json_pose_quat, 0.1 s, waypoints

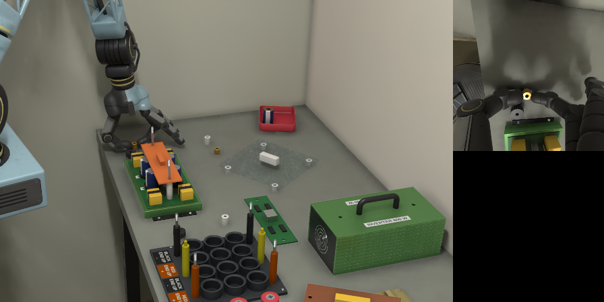R 529 263 9, 13 -3 -99, 96 -23 14, 12, tips 0 -21 157, 30 112 167, 0 14 159, -30 112 167. Base. Camera -179 -1329 922, 46 75 -47, 86 -52 2
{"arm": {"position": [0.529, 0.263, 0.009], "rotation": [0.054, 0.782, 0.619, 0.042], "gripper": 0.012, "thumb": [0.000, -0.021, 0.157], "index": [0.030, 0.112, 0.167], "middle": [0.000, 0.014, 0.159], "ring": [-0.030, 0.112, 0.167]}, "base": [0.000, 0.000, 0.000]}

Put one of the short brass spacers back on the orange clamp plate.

{"arm": {"position": [0.527, 0.236, 0.070], "gripper": 0.000, "thumb": [0.000, -0.018, 0.156], "index": [0.030, 0.099, 0.175], "middle": [0.000, 0.009, 0.157], "ring": [-0.030, 0.099, 0.174]}, "base": [0.000, 0.000, 0.001]}
